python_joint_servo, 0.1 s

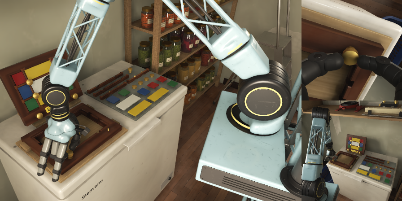R joints -2 45 18 111 -28 28 -50, 646 179 919, 0 1 -100, 0 100 1, 20, tips 0 -25 158, 30 111 168, 0 18 160, -30 112 167. Torso joints 620. Base. Camera 141 690 1649, 28 -76 -58, -93 -37 4
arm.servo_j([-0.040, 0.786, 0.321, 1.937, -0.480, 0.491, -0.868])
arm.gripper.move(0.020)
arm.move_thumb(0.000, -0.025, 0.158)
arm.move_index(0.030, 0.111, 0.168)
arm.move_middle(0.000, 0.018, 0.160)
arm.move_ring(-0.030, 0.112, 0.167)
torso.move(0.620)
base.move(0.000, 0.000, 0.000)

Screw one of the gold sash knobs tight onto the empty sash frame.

arm.servo_j([-0.142, 0.769, 0.194, 1.938, -0.307, 0.465, -0.487])
arm.gripper.move(0.005)
arm.move_thumb(0.000, -0.017, 0.154)
arm.move_index(0.030, 0.105, 0.172)
arm.move_middle(0.000, 0.006, 0.154)
arm.move_ring(-0.030, 0.107, 0.170)
